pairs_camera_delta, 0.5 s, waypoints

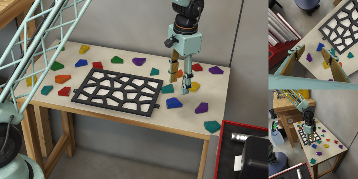R 182 -27 1574, -3 81 58, -41 -54 74, 82. Camera 1935, 2 -80 -60

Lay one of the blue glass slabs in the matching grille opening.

position x=-6 y=+37 z=+108 rotation rx=+1.1 ry=+9.8 rz=+6.6
